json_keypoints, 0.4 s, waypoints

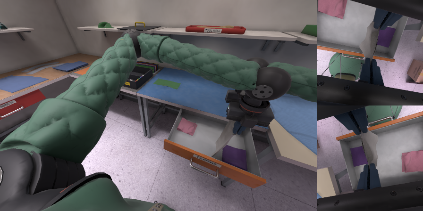R 582 -151 901, -25 -10 -96, 2 99 -11, 3. L 493 -147 913, 6 -11 -99, -1 -99 11, 3. Base. Camera 139 31 1261, 69 31 -65, 41 -91 -1
{"right": {"points": [611.2, -139.2, 1016.4, 581.5, -162.4, 901.9, 581.9, -140.0, 899.5]}, "left": {"points": [485.1, -133.7, 1031.9, 492.5, -158.4, 914.1, 492.8, -135.7, 911.6]}, "base": [0.0, 0.0, 0.000]}

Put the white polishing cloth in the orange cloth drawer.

{"right": {"points": [612.7, -58.8, 962.7, 581.6, -101.1, 854.1, 582.1, -78.1, 847.6]}, "left": {"points": [485.5, -52.9, 973.6, 492.5, -97.6, 861.7, 492.8, -72.7, 854.7]}, "base": [0.1, 0.0, 0.000]}
